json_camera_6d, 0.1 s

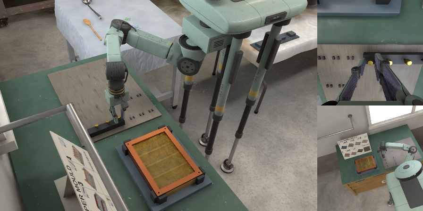R -171 45 1271, -4 71 70, -86 33 -38, 25. Base. Camera 990, 4 -71 -70
{"arm": {"position": [-0.171, 0.045, 1.271], "rotation": [0.500, 0.622, -0.602, -0.865, 0.326, -0.382], "gripper": 0.025}, "base": [0.000, 0.000, 0.000]}

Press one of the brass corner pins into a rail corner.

{"arm": {"position": [-0.171, 0.045, 1.271], "rotation": [0.501, 0.621, -0.603, -0.865, 0.326, -0.382], "gripper": 0.000}, "base": [0.000, 0.000, 0.000]}
